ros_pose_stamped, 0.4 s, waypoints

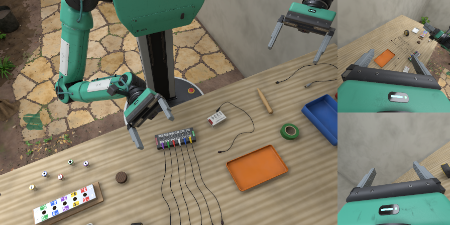R 572 -146 273, 98 13 18, 21 -81 -54, 110. L 501 274 366, 60 -64 -48, -75 -66 -6, 110. Camera 890 -167 865, -52 11 -85, 28 96 -5
right_pose: {position: {x: 0.5717, y: -0.1458, z: 0.2731}, orientation: {x: -0.624, y: 0.146, z: -0.719, w: 0.269}}
right_gripper: {position: 0.1100}
left_pose: {position: {x: 0.5008, y: 0.2740, z: 0.3657}, orientation: {x: 0.776, y: -0.370, z: 0.475, w: 0.188}}
left_gripper: {position: 0.1100}

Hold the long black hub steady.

right_pose: {position: {x: 0.5475, y: -0.1209, z: 0.1661}, orientation: {x: -0.772, y: 0.126, z: -0.609, w: 0.131}}
left_pose: {position: {x: 0.5008, y: 0.2738, z: 0.3657}, orientation: {x: 0.776, y: -0.370, z: 0.475, w: 0.188}}
